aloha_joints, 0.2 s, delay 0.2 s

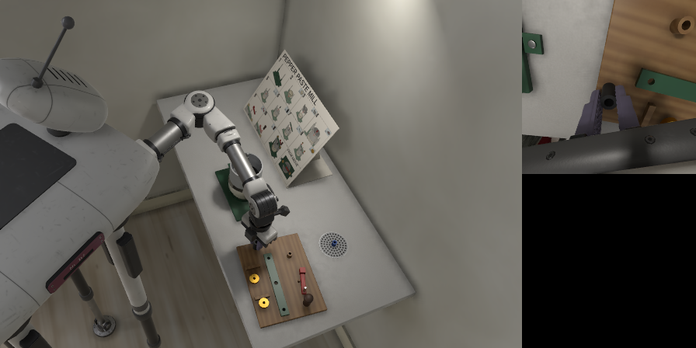R joints -1 96 97 121 89 81 75, 452 -354 38, 1 0 -100, -27 -96 -1, 19. Torso joints 586. Camera -199 -634 1304, 56 26 -79, 52 -85 9
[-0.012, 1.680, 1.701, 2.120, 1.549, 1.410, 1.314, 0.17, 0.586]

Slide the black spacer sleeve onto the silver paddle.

[-0.027, 1.714, 1.644, 2.125, 1.490, 1.440, 1.325, 0.00, 0.586]
